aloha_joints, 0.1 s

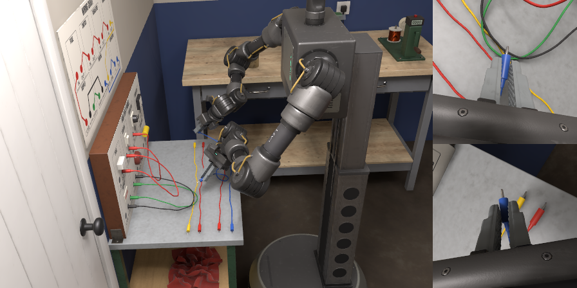R joints 46 39 -105 113 46 -92 -80, 482 -265 96, 60 -30 -74, -68 -68 -27, 11. L joints 35 14 -83 104 -11 -104 -51, 449 69 84, 59 25 -77, 57 -80 18, 10. Torso joints 877. Base. Camera 357 1449 1128, 2 -84 -54, -100 0 -5
[0.610, 0.250, -1.446, 1.812, -0.197, -1.813, -0.891, 0.09, 0.805, 0.674, -1.834, 1.976, 0.810, -1.604, -1.399, 0.10, 0.877, 0.000, 0.000, 0.000]

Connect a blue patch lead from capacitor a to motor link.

[0.638, 0.205, -1.467, 1.796, -0.231, -1.727, -0.902, 0.00, 0.652, 0.712, -1.598, 1.985, 0.801, -1.448, -1.588, 0.00, 0.877, 0.000, 0.000, 0.000]
